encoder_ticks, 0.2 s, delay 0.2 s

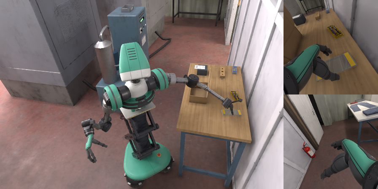R joints -6 15 57 141 50 -86 51, 363 -437 257, 66 45 -61, 58 -82 3, 96, tips 15 -12 123, 21 106 124, 4 106 125, -13 107 122, -28 104 102. L joints 38 72 -43 62 39 -87 142, 375 738 45, 22 31 -92, 81 -59 0, 80, tips 15 0 125, 23 -95 126, 6 -94 125, -10 -40 66, -22 -39 59. Torso joints 300. Base. Camera 1172 -441 1302, -72 30 -63, 45 89 -9
1982,2220,2699,3658,2616,1073,2628,96,15,-12,123,21,106,124,4,106,125,-13,107,122,-28,104,102,2482,2866,1554,2751,2491,1054,3665,80,15,0,125,23,-95,126,6,-94,125,-10,-40,66,-22,-39,59,300,0,0,2048

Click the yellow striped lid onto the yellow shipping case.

1981,2220,2698,3658,2615,1073,2628,96,15,-12,123,21,106,124,4,106,125,-13,107,122,-28,104,102,2488,2818,1545,2685,2460,1089,3655,80,15,1,125,23,-94,126,6,-94,125,-10,-40,66,-21,-39,59,300,0,0,2048
